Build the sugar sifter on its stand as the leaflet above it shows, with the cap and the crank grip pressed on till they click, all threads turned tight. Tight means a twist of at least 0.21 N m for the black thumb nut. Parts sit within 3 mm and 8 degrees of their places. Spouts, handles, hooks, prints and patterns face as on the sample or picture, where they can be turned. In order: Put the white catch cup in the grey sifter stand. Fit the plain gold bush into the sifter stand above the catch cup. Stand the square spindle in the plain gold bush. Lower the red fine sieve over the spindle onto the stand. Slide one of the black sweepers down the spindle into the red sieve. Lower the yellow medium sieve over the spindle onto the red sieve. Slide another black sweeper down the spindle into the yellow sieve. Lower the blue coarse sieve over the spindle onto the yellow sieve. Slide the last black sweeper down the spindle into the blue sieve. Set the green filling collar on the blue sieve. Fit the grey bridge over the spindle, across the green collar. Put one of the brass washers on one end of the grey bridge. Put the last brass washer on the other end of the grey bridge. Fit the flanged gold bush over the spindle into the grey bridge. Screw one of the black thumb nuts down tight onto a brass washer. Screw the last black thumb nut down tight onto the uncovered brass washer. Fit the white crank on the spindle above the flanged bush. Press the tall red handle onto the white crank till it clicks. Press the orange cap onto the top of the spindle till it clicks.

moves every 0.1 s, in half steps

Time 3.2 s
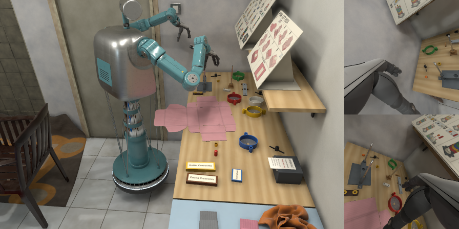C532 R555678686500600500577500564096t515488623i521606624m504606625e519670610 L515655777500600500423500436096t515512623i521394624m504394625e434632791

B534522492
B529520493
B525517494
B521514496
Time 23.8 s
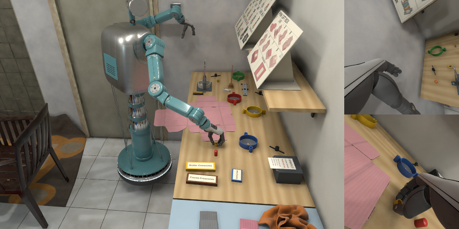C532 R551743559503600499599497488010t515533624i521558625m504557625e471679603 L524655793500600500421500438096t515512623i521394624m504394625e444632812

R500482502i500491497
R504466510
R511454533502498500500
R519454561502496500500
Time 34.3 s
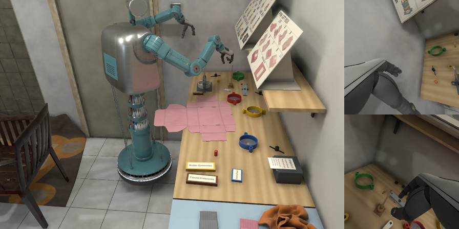C532 R594694735502597526600499495018t515524625i515568625m506544574e524679674 L524655793500600500421500438096t515512623i521394624m504394625e444632812

R542602498510508498500t500501500
R540600498510508500500
R532582499508506500500
R522558501506504498500
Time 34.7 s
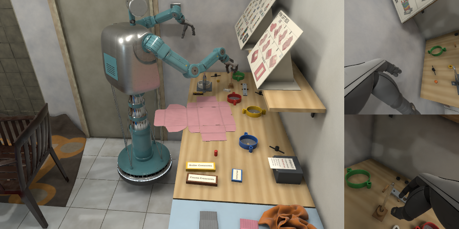C532 R602713735503595532599501489017t515525625i515569625m506543574e522681674 L524655793500600500421500438096t515512623i521394624m504394625e444632812

R512532501504502498500
hold
hold
hold
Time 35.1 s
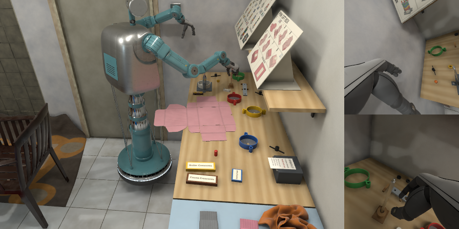C532 R604717735504594534599500489017t515525625i515569625m506543574e522681675 L524655793500600500421500438096t515512623i521394624m504394625e444632812

R500502510
R501502520
R503502530
R503502532
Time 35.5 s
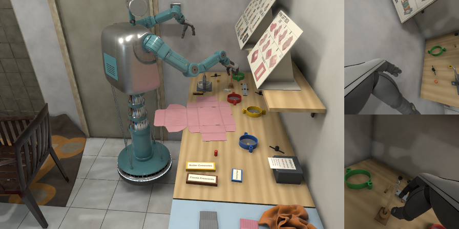C532 R604718738504594534599500489017t515525625i515569625m506543574e522680678 L524655793500600500421500438096t515512623i521394624m504394625e444632812

R503502526
R501500518
hold
hold
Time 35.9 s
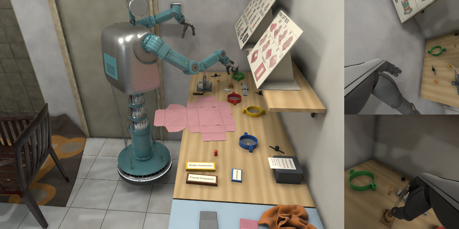C532 R604718743504594534599500489017t515525625i515569625m506543574e522678681 L524655793500600500421500438096t515512623i521394624m504394625e444632812

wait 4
R500502498
hold
hold
hold
Rt500506500i500496501
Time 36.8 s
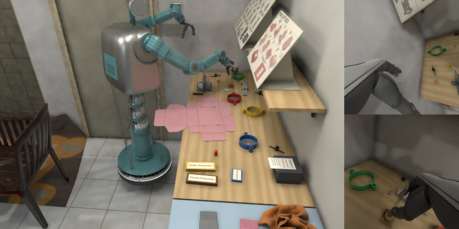C532 R604718742504594534599500489017t515525625i515569625m506543574e522679681 L524655793500600500421500438096t515512623i521394624m504394625e444632812

hold
Rt500506500i500495500
Rt500505500i501492500
Rt500505500
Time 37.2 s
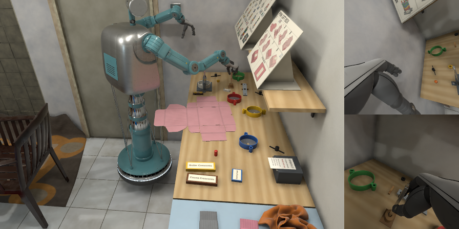C532 R604718742504594534599500489007t516532625i515563626m506543574e522679681 L524655793500600500421500438096t515512623i521394624m504394625e444632812

Rt500505500i501493500
Rt500505500i501493500
Rt499505500i500493500
Rt499502499i500496499
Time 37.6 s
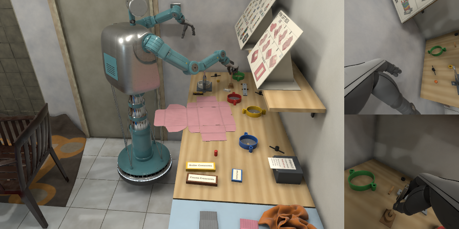C532 R605718742504594534599500489000t515536625i516556627m506543574e522678681 L524655793500600500421500438096t515512623i521394624m504394625e444632812

Rt500505498i501493497m500500499
Rt501510496i501491496m500500497
R500500500t502512496i501494497
Rt502511497i501496498m500500497
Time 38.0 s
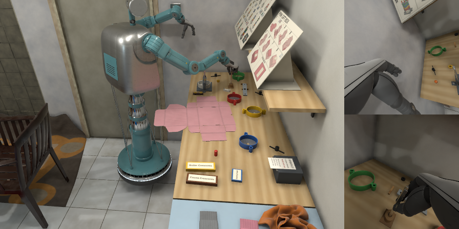C532 R604718742504594534599500489000t515534625i517552626m506543572e522678681 L524655793500600500421500438096t515512623i521394624m504394625e444632812

Ri501496498m500500497
hold
Rm500500497
hold
R500498500i500496498m500500497
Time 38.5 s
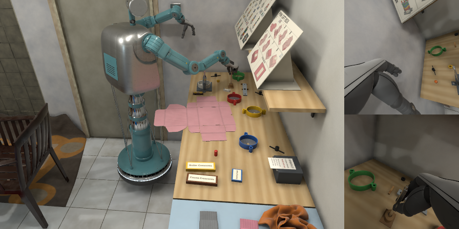C532 R604718742504594534599500489000t515534625i517552626m506543567e522678681 L524655793500600500421500438096t515512623i521394624m504394625e444632812

R500484500
R500466500i501496498m500500497
R494442502e510492490
R482426503e509494488
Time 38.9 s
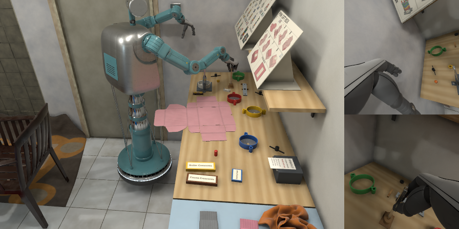C532 R604709742504594534599500488000t515534625i517552626m506544564e523678680 L524656793500600500421500438096t515512623i521394624m504394625e444632812

R456432506m500501499
R428452509
R405472512
R393480515
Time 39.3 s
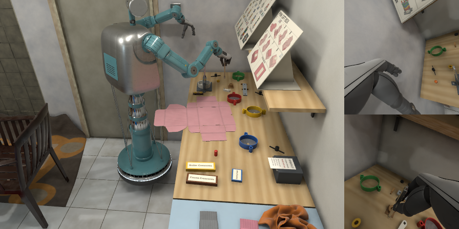C532 R588700744504594534599500488000t515534625i517552626m506544563e520682678 L524655793500600500421500438096t515512623i521394624m504394625e444632812

R389484517500502502500
R389484517
R389486515
R393490515e474520497
